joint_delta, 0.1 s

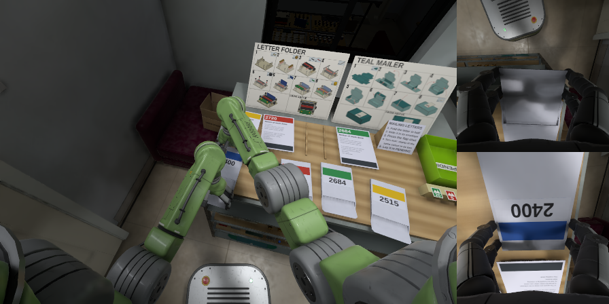R joints -21 19 57 15 36 -112 -15, 582 -9 32, 0 0 -100, 31 95 0, 115, tips 19 -66 147, 18 65 147, -18 65 146, -18 -66 147. L joints -24 -37 84 54 49 -132 -34, 384 55 22, -7 1 -100, 29 96 -1, 99, tips 18 58 147, 18 -57 147, -18 -57 147, -18 55 147. Torso joints 738. Base. Head 0 55. Camera 105 1 724, 57 0 -82, 0 -100 0

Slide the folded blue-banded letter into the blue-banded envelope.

R500499499501498502499485t500509502i500485503m500484503r500516503 L498490487526482525484485t500495500i500510501m500509501r500489501 B500500500
